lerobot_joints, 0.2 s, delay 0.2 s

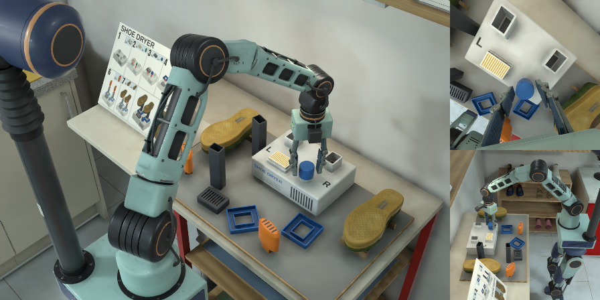R joints -19 38 -29 92 22 55 113, 565 -7 136, 0 0 -100, 77 -63 0, 56. Torso joints 452. Base. Camera -342 -641 1187, 51 54 -67, 71 -71 -3
{"j1.pos": -19.5, "j2.pos": 38.4, "j3.pos": -28.8, "j4.pos": 92.1, "j5.pos": 21.6, "j6.pos": 55.1, "j7.pos": 112.6, "grip.pos": 40, "t1.pos": 452.1, "forward.pos": 0.0, "left.pos": 0.0, "turn_left.pos": 0.0}

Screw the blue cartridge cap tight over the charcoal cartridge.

{"j1.pos": -11.1, "j2.pos": 36.0, "j3.pos": -16.8, "j4.pos": 92.4, "j5.pos": 12.6, "j6.pos": 53.2, "j7.pos": 67.3, "grip.pos": 40, "t1.pos": 452.1, "forward.pos": -0.2, "left.pos": -0.1, "turn_left.pos": 0.0}
